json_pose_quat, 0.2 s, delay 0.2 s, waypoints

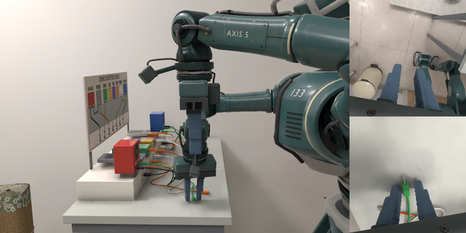R 389 -16 18, 7 -26 -96, 96 26 0, 22. L 364 330 242, 0 0 -100, 0 -100 0, 22. Base. Camera 336 993 392, 10 -99 -14, -100 -9 -3
{"right": {"position": [0.389, -0.016, 0.018], "rotation": [0.108, 0.601, 0.788, -0.081], "gripper": 0.022}, "left": {"position": [0.364, 0.330, 0.242], "rotation": [0.001, 1.000, 0.001, 0.001], "gripper": 0.022}, "base": [0.000, 0.000, 0.000]}

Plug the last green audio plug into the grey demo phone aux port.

{"right": {"position": [0.390, -0.017, 0.019], "rotation": [0.076, 0.604, 0.791, -0.056]}, "left": {"rotation": [0.000, 1.000, 0.004, 0.005]}}
